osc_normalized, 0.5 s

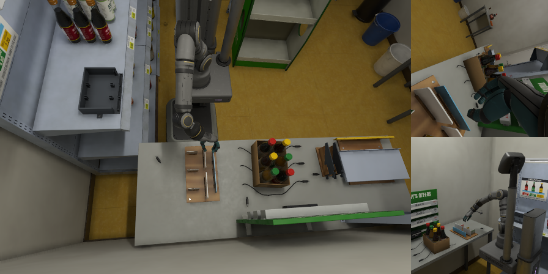R 499 24 170, 41 4 -91, 0 100 4, 21, tips 13 22 105, 18 56 105, 3 56 105. Base. Camera 782 -100 1098, -34 11 -93, 7 99 9

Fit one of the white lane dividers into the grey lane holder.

[-0.007, -0.047, -0.468, 0.000, 0.000, 0.000, 0.47, 0.000, 0.000, 0.000, 0.000, 0.000, 0.000, 0.000, 0.000, 0.000, 0.000, 0.000, 0.000]
